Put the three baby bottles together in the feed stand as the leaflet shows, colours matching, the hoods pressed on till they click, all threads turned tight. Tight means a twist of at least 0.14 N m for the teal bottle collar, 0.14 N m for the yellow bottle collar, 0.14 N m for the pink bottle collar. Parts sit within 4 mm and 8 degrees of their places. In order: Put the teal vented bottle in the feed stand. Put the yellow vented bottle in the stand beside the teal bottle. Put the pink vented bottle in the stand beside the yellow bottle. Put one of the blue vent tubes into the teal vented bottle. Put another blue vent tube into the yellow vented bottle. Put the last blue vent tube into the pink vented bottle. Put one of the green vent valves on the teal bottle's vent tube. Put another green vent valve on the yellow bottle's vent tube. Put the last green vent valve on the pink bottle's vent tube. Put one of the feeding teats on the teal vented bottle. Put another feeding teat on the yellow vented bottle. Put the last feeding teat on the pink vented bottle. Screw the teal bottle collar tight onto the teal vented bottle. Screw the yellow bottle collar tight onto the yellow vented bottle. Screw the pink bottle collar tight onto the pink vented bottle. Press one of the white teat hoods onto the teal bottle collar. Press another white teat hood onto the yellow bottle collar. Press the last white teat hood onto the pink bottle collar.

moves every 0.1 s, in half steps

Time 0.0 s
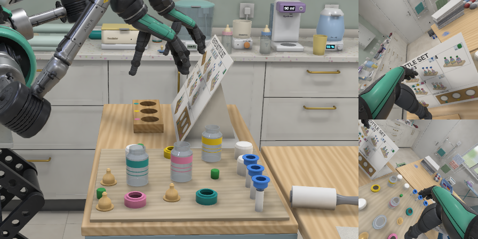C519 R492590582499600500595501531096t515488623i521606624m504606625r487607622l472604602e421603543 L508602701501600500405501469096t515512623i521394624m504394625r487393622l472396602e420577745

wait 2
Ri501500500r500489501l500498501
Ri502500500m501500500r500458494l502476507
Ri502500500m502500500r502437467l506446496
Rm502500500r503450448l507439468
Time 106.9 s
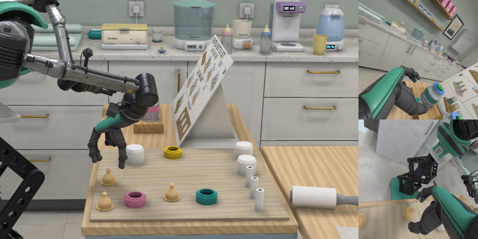C519 R461650589500600500417500556062t515508624i524586626m506585625r490540566l478539559e409576556 L461644742593536508509501400066t515494624i524413626m506413625r490460566l478461560e389570760

R498518503t500508500i500492500m500492500
R497536505t500512500i500488500m500488500
R498546503t500511500i500488500m500488500
R499544502t500510500i500488500m500488500
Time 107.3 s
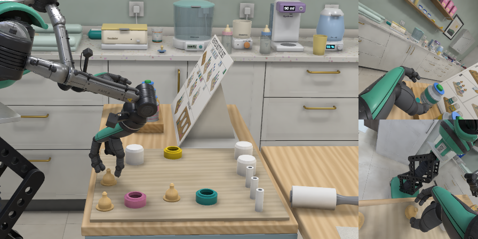C519 R461657590500600500417500556037t515520624i524573626m506572625r490540566l478539559e411576557 L461644742593536508509501400066t515494624i524413626m506413625r490460566l478461560e389570760

R499532502t500510500i500489500m500489500
R500520500t500509500i500494500m500495500
Rt500504500i500496500m500496500
Rt501502499i499497499m500499499
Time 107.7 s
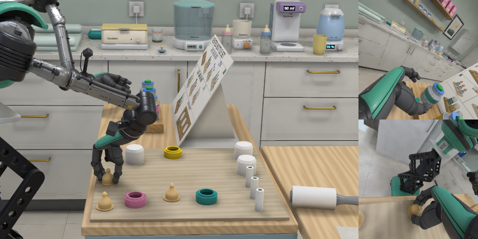C519 R461661590500600500417500556025t514526625i524566626m506565626r490540566l478539559e413577557 L460644742593536508509501400066t515494624i524413626m506413625r490460566l478461560e389570760

Rt501506498i499495498m500496498r500500498l500500499
Rt502511497i499493498m500495498r500500497l501500497
R499496502
R498476503t501512497r500500497l501501497
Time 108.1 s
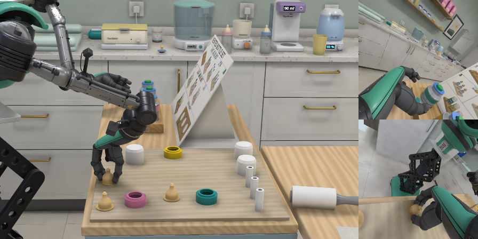C519 R461660590500600500417500556023t515526624i524565625m506564625r490540563l479539557e413577557 L461644742593536509509501400066t515494624i524413626m506413625r490460566l478461560e389570760

R499454509r500500497
R504434529500502500500i499493498m500495498l500500498
R506426555r500500497l500500498
R508436580499504502500
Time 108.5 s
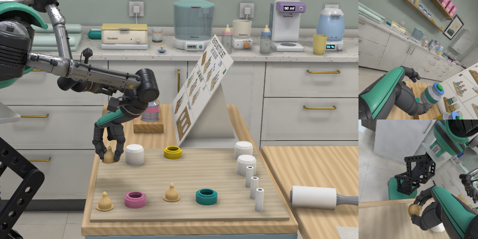C519 R461647598500600500417500556023t515527624i524565625m506564625r491540560l479540554e411576557 L460644742593536509509501400066t515494624i524413626m506413625r490460566l478461560e389570760

R511452597500506500500r500501497l500501498
R513466605502508501500e544518510
R514476608502508501500
R511482612500508500500r499501499l500501499
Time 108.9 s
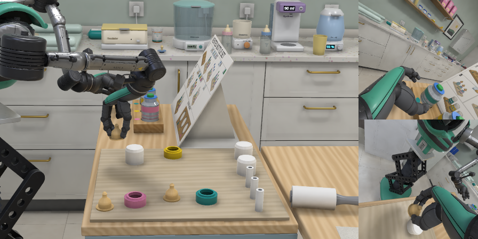C519 R464640620500600500421500561023t515527624i524565625m506564625r491541557l479541552e420578559 L461644742593536509509501400066t515494624i524413626m506413625r490460566l478461560e389570760

R511484612500508500500
R511486612503508499500
R514486611503508499500r500501499l500501499
R514486611501508498500
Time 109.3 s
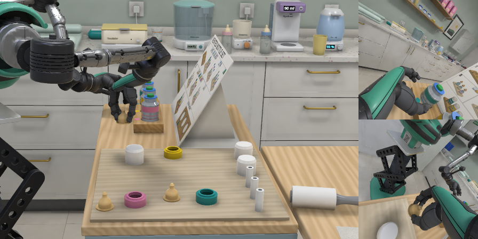C519 R467637643499600499424500565023t515527624i524565625m506564625r490542556l478542551e434581565 L460644742593536509509501400066t515494624i524413626m506413625r490460566l478461560e389570760

R514486611501508498500
R513486613503508499500
R511486612503508499500
R512486610501508498500
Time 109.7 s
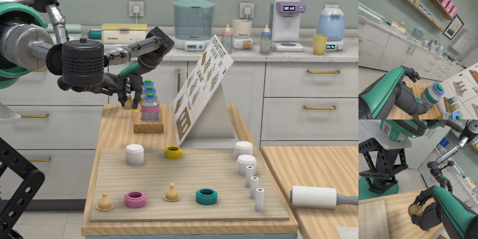C519 R469634666499600500428500569023t515527624i524565625m506564625r490542556l478542551e449585577 L461644742593536509509501400066t515494624i524413626m506413625r490460566l478461560e389570760

R514486611501508498500e562508576
R514486611501506498500
R514486611501506498500
R513486613503508499500
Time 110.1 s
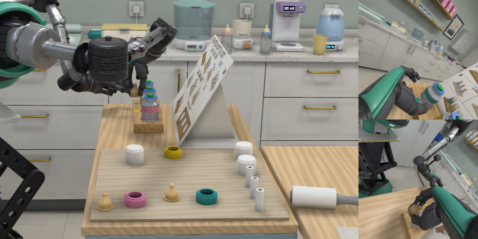C519 R472632689499600499431500572023t515527624i524565625m506564625r490542556l478542551e461587594 L461644742593536509509501400066t515494624i524413626m506413625r490460566l478461560e389570760

R515486614503508499500
R514486611501508498500
R514486611501508498500e526490600
R514486611501508498500
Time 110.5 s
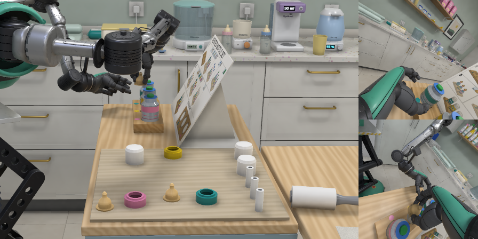C519 R475628712499600500435500576023t515527624i524565625m506564625r490542556l478542551e468587615 L461644742593536509509501400066t515494624i524413626m506413625r490460566l478461560e389570760

R514488611501508498500
R514492611501508498500
R514496608501508498500
R513502596501506498500
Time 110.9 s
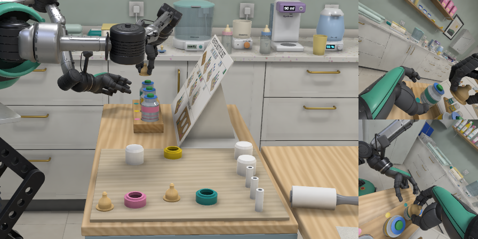C519 R477627735499600499439500579023t515527624i524565625m506564625r490542556l478542551e469586637 L461644742593536509509501400066t515494624i524413626m506413625r490460566l478461560e389570760

R511510577502506497500
R509518544
R506522516
R504520501
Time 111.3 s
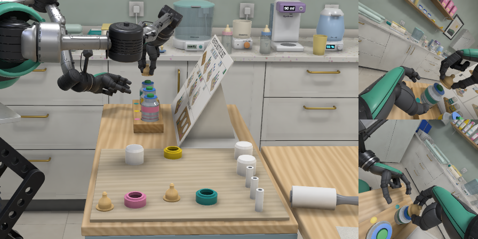C519 R478630743500600500441500580023t515527624i524565625m506564625r490542556l478542551e467587648 L461644742593536508509501400066t515494624i524413626m506413625r490460566l478461560e389570760

R501512498
R500506500
hold
hold
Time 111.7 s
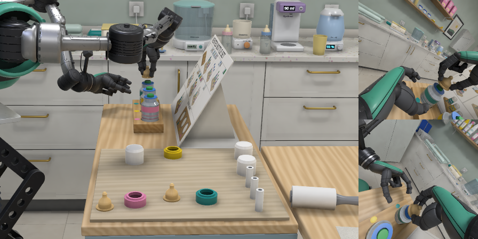C519 R478632743500600500441500581023t515527624i524565625m506564625r490542556l478542551e467588648 L461644742593536508509501400066t515494624i524413626m506413625r490460566l478461560e389570760

hold
hold
R501500498
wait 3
R500508500501500503500
R500516500502500504500e499504497
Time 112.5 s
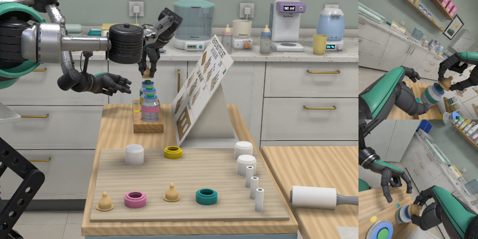C519 R479632743500600500441499581023t515527624i524565625m506564625r490542556l478542551e467588648 L461644742593536508509501400066t515494624i524413626m506413625r490460566l478461560e389570760

R500520500
R500518500502500501500
R500514500
R500510500
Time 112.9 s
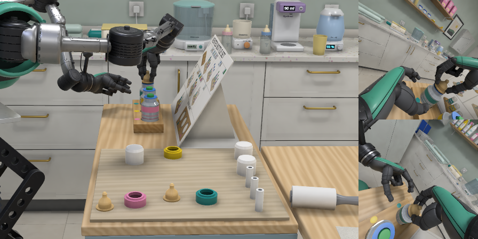C519 R479636743498600501441498581023t515527624i524565625m506564625r490542556l478542551e467589647 L461644742593536508509501400066t515494624i524413626m506413625r490460566l478461560e389570760

hold
hold
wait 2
Rt500505499i499496499m500498499
R498498499t500501500i500499500m500499500
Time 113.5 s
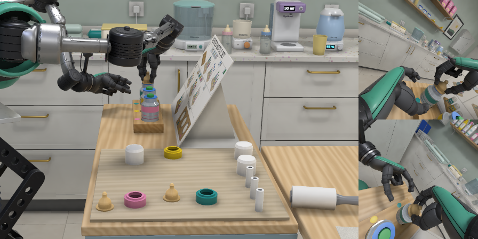C519 R479637743498600501441498581023t515526624i524565625m506564625r490542556l478542551e467590647 L461644742593536508509501400066t515494624i524413626m506413625r490460566l478461560e389570760

Rt500499500i500501500m500501500
R500498500t500499500i500502500m500502500
Rt500498500i500503500m500503500
Rt500498500i500503500m500503500
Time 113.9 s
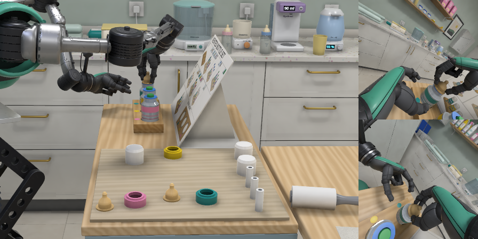C519 R479637743498600501441498581028t515524624i524567626m506566625r490542556l478542551e467590647 L461644742593536508509501400066t515494624i524413626m506413625r490460566l478461560e389570760

R500494500i500503500m500503500r500499502l500499501
R500476500t500493500i500507500m500508500r500499504l500499502
R501452496t500488500i500512500m500513500l501498505
R502430479t500486500i500514500m500515500r500499506l500499503
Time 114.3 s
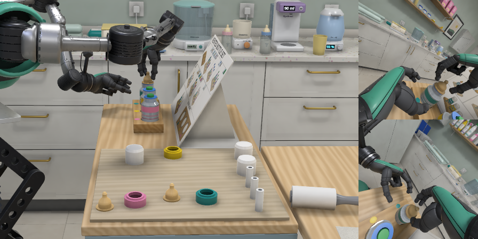C519 R479632743498600502441498581043t514517624i524575626m506575625r490541559l478541553e467588647 L461644742593536508509501400066t515494624i524413626m506413625r490460566l478461560e389570760

R503422456t501491500r500499505l501498505
R509438426500502500500r500499505e514472430
R513464402500504500500r500500502e512484404
R515490389r500500501l500500502e506498395
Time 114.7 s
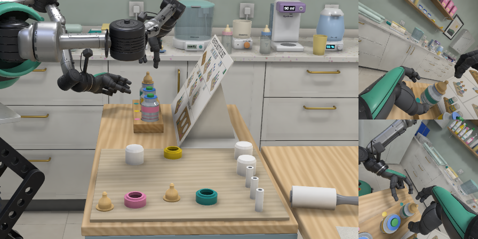C519 R480620730499600502442498581062t515509624i524585626m506585625r490540565l479539558e470583633 L460644742593536508509500400066t515494624i524413626m506413625r490460566l478461560e389570760

R514504386499502502500r500500501e497506394
R514514386497502501500e491508400
R515516389497504501500e482508398
R515518389e476508404
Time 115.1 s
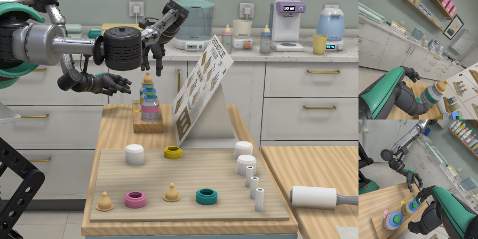C519 R483621706499600502444498583062t515508624i524585626m506585625r490540566l478539559e468584612 L461645742593536508509501400066t515494624i524413626m506413625r490460566l478461560e389570760

R513518388499502502500e469508407
R513520388499502502500e465506413
R513520388497504501500e461498418
R515518389
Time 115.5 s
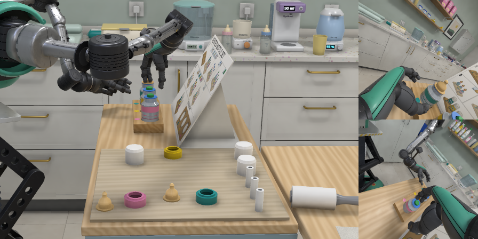C519 R486625683499600501446498584062t515508624i524585626m506585625r490540566l478539559e461585593 L461644742593536508509501400066t515494624i524413626m506413625r490460566l478461560e389570760

R515518389500502500500
R515516389500502500500
R515518389497504501500
R514518391
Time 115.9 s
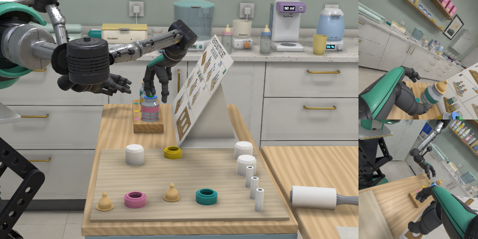C519 R489629660499600501448499585062t515508624i524585626m506585625r490540566l478539559e450584579 L461644742593536508509501400066t515494624i524413626m506413625r490460566l478461560e389570760

R514518391497502501500
R515518389500504500500
R515518389500504500500
R515518389
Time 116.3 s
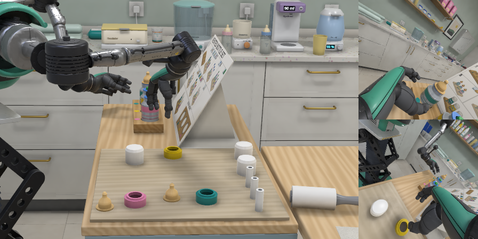C519 R492632637500600502450498586062t515508624i524585626m506585625r490540566l478539559e440583570 L461644742593536508509501400066t515494624i524413626m506413625r490460566l478461560e389570760

R514516391497502501500
R514516391497504501500
R514518391
R515518389498504499500
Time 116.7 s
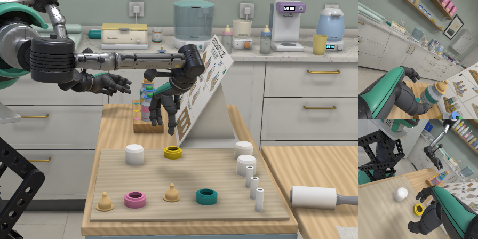C519 R495636614499600501451499587062t515508624i524585626m506585625r490540566l478539559e434581565 L461644742593536508509501400066t515494624i524413626m506413625r490460566l478461560e389570760

R515518389
R514518391
R514518391497502501500
R515522392497504501500
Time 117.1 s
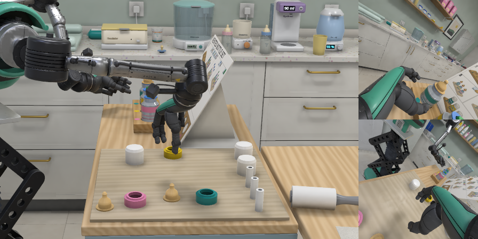C519 R498640591500600501453499588062t515508624i524585626m506585625r490540566l478539559e432580564 L460644742593536508509501400066t515494624i524413626m506413625r490460566l478461560e389570760

R515524396
R512528411500502500500
R509530429498502499500
R506528458
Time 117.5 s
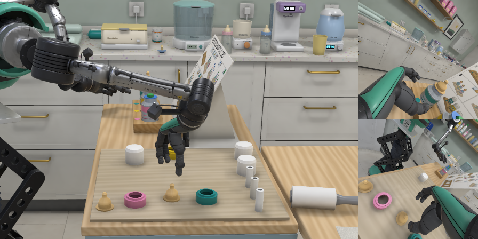C519 R500646572500600501455499589062t515508624i524585626m506585625r490540566l478539559e436582567 L461644742593536508509501400066t515494624i524413626m506413625r490460566l478461560e389570760

R502524482
R501516498
R500510500
hold
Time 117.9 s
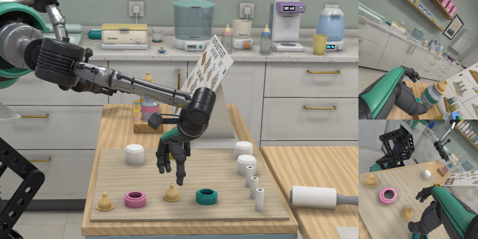C519 R501649569500600500455500589062t515508624i524585626m506585625r490540566l478539559e438583568 L461644742593536508509501400066t515494624i524413626m506413625r490460566l478461560e389570760

R500502500
hold
hold
hold
R500518500t500506500i499495500m500495500
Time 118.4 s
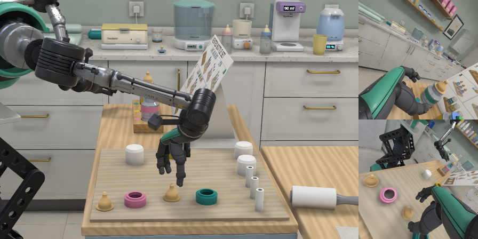C519 R501650569500600500455500589062t515509624i524585626m506585625r490540566l478539559e438583568 L461644742593536508509501400066t515494624i524413626m506413625r490460566l478461560e389570760

R500536500t500511500i499489500m500489500
R502546501t500512500i500489500m500488500
R502546501t500511500i500488500m500488500
R500534500t500510500i500487500m500488500
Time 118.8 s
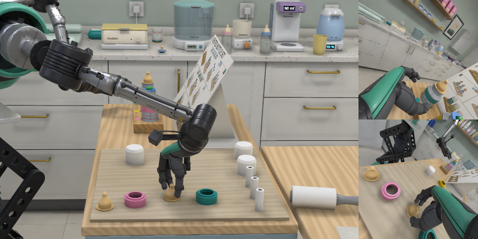C519 R501659569500600500455500589034t516522625i524570626m506570625r490540566l478539559e440585570 L461644742593536508509501400066t515494624i524413626m506413625r490460566l478461560e389570760

R497520501t499510500i500494500m500495500
Rt499503500i500495500m500495500
Rt500501499i500497499m500499500
Rt501504498i499494498m500496498r500500498l500500499
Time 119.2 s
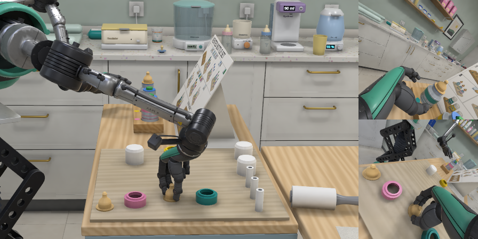C519 R501661569500600500455500589026t515525625i524565626m506565625r490540566l478539559e441585570 L460644742593536508509501400066t515494624i524413626m506413625r490460566l478461560e389570760

R502500501502500501500t502511497i499493498m500496498r500500497l501500497
hold
R500500500t502512497m500497499r500500497l501501497
R498496499i499493498m500496499r500500497
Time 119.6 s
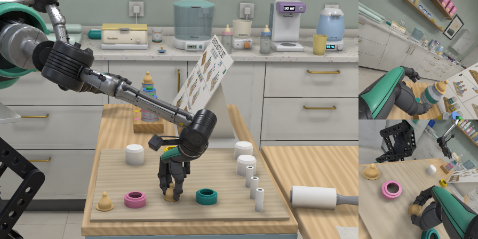C519 R501661569500600500455500589023t515526624i524565626m506564625r490540562l479540556e442585570 L461644742593536509509501400066t515494624i524413626m506413625r490460566l478461560e389570760

R498476503r500500497l500500498
R497456515t501510498r500500497l500500498
R494446544
R489448573r500501497l500501498e462488474
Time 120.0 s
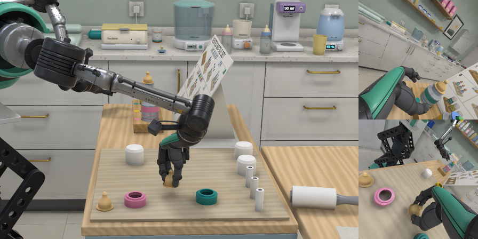C519 R500653575500600500455500589023t515526624i524564625m506564625r490540559l479540554e438583568 L461644742593536509509501400066t515494624i524413626m506413625r490460566l478461560e389570760

R488454593
R486464602
R486474606r499501499l500501498
R485478608500502500500
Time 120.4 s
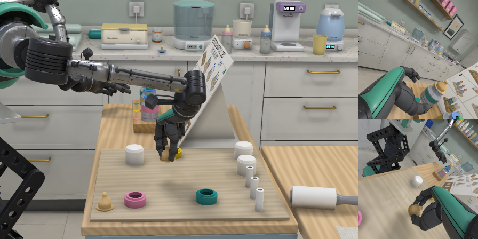C519 R497646597500600500455500589023t515526624i524564625m506564625r490541557l478541552e432581564 L461644742593536509509501400066t515494624i524413626m506413625r490460566l478461560e389570760

R485480608
R485482608t502511498r500501499
R484482610
R484482610
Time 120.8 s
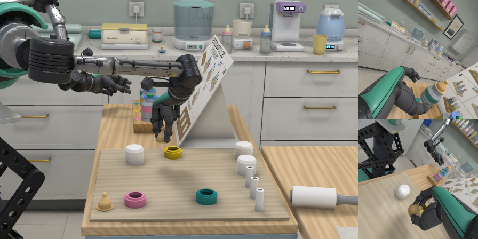C519 R494642619500600499456501590023t516526624i524564625m506564625r490542556l478542551e434581565 L461644742593536509509501400066t515494624i524413626m506413625r490460566l478461560e389570760

R485482608
R486482606
R485480608
R485480608
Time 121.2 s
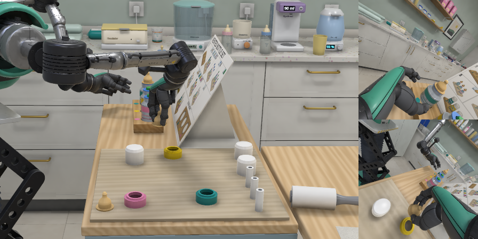C519 R491638642500600499456501590023t516526624i524564625m506564625r490542556l478542551e440583569 L461644742593536509509501400066t515494624i524413626m506413625r490460566l478461560e389570760

R485482608
R485482608
R485480608
R486480606e547506549
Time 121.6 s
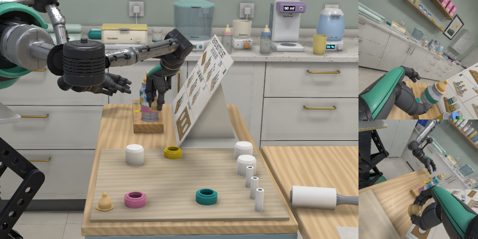C519 R488634664500600499456500590023t516526624i524564625m506564625r490542556l478542551e450585578 L461644742593536509509501400066t515494624i524413626m506413625r490460566l478461560e389570760

R485482608e547504556
R485480608e547502563
R485482608e545506569
R485480608e541500571
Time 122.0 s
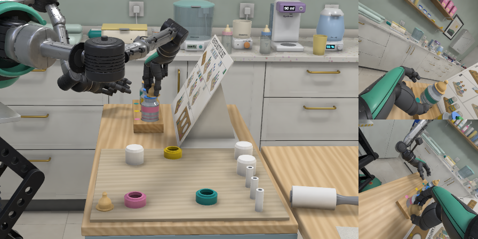C519 R485631687500600499456501590023t516526624i524564625m506564625r490542556l478542551e460586591 L461644742593536509509501400066t515494624i524413626m506413625r490460566l478461560e389570760

R485482608
R485482608
R485486608
R485492604
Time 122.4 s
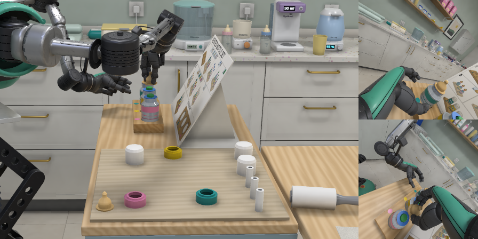C519 R482628710500600499456501590023t516526624i524564625m506564625r490542556l478542551e467586609 L461644742593536509509501400066t515494624i524413626m506413625r490460566l478461560e389570760

R487500590503500499500e517496579
R491508571
R495514540
R498520513
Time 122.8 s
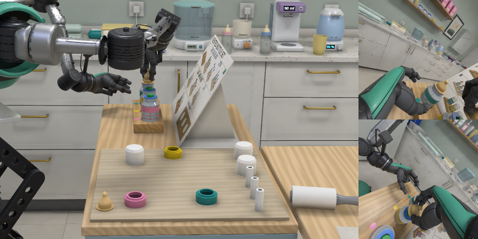C519 R480629722500600500456500590023t516526624i524564625m506564625r490542556l478542551e470586622 L461644742593536509509500400066t515494624i524413626m506413625r490460566l478461560e389570760

R500516500
R499510497
hold
R500502500
